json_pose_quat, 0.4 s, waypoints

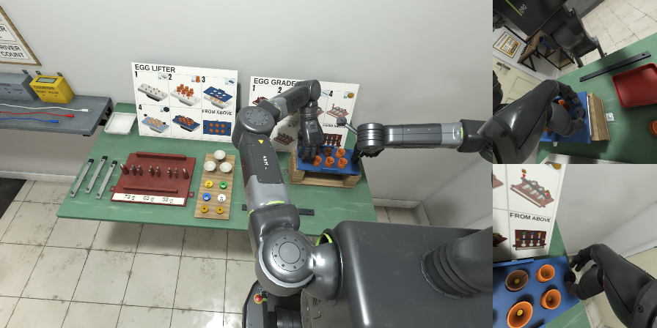R 477 -104 134, 1 1 -100, 72 -70 0, 30, tips 15 24 124, 24 69 125, 6 69 125, -10 40 66, -21 39 59. L 476 97 133, 0 -1 -100, 94 34 0, 30, tips 15 -24 124, 24 -69 125, 6 -69 125, -10 -40 66, -21 -39 59. Base. Camera -103 303 842, 58 0 -81, 6 -100 4
{"right": {"position": [0.477, -0.104, 0.134], "rotation": [0.003, -0.921, -0.390, -0.006], "gripper": 0.030, "thumb": [0.015, 0.024, 0.124], "index": [0.024, 0.069, 0.125], "middle": [0.006, 0.069, 0.125], "ring": [-0.010, 0.040, 0.066], "little": [-0.021, 0.039, 0.059]}, "left": {"position": [0.476, 0.097, 0.133], "rotation": [0.003, 0.575, 0.818, -0.004], "gripper": 0.030, "thumb": [0.015, -0.024, 0.124], "index": [0.024, -0.069, 0.125], "middle": [0.006, -0.069, 0.125], "ring": [-0.010, -0.040, 0.066], "little": [-0.021, -0.039, 0.059]}, "base": [0.000, 0.000, 0.000]}

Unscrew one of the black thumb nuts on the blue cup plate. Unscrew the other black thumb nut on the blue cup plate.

{"right": {"position": [0.475, -0.104, 0.125], "rotation": [0.000, -1.000, 0.025, -0.001], "gripper": 0.029, "index": [0.023, 0.069, 0.125]}, "left": {"position": [0.476, 0.097, 0.127], "rotation": [-0.003, 0.861, 0.509, 0.002], "thumb": [0.015, -0.025, 0.124], "little": [-0.022, -0.039, 0.060]}}
